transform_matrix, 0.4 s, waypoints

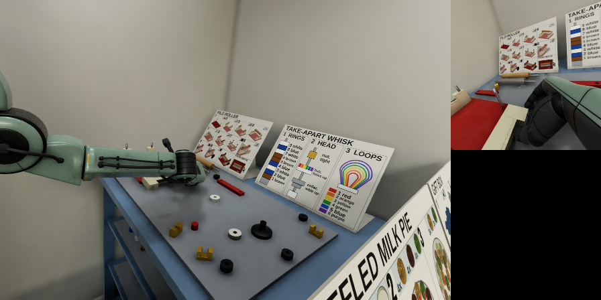R 670 131 35, -2 76 -65, 100 5 2, 30, tips 19 22 148, 20 90 150, 8 52 90, -13 48 80. Base. Camera 229 -540 370, 68 69 -25, 73 -68 13
matrix: -0.050 0.998 -0.024 0.670 0.647 0.051 0.760 0.131 0.760 0.023 -0.649 0.035; gripper: 0.030; thumb: 0.019 0.022 0.148; index: 0.020 0.090 0.150; middle: 0.008 0.052 0.090; ring: -0.013 0.048 0.080
base: 0.000 0.000 0.000

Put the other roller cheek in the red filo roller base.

matrix: -0.051 0.999 -0.019 0.670 0.652 0.048 0.756 0.131 0.756 0.027 -0.654 0.035; gripper: 0.021; thumb: 0.019 0.027 0.148; index: 0.020 0.083 0.150; ring: -0.014 0.048 0.080
base: -0.001 0.000 0.000
